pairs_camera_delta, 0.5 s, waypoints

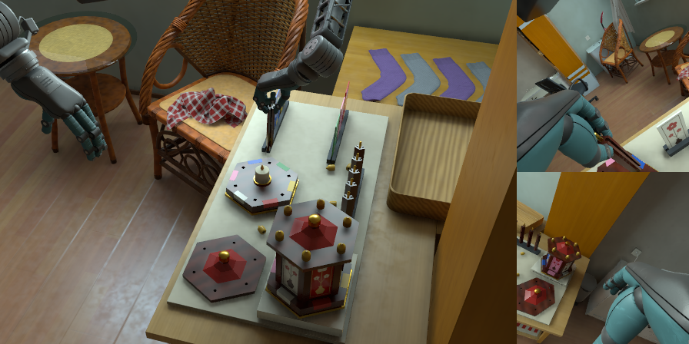R -326 -62 1063, 0 74 68, 90 29 -32, 96, tips 15 -12 123, 21 106 124, 4 106 125, -13 107 122. L 33 -163 1540, -9 71 70, 95 27 -15, 6, tips 15 -37 124, 23 -58 125, 6 -57 125, -10 -43 56. Base. Camera 1165, -1 -73 -68

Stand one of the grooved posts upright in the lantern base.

R: position x=+0 y=+0 z=+0 rotation rx=+0.0 ry=+0.1 rz=-0.1 thumb thumb_x=+0 thumb_y=+0 thumb_z=+0 | L: position x=-73 y=+39 z=+15 rotation rx=+0.5 ry=+20.2 rz=+18.9 grip=-6 thumb thumb_x=+2 thumb_y=-17 thumb_z=-6 index index_x=-1 index_y=+9 index_z=-3 middle middle_x=-1 middle_y=+8 middle_z=-4 ring ring_x=+0 ring_y=+0 ring_z=+0 | base forward=+0 left=+0 turn_left=+0.0
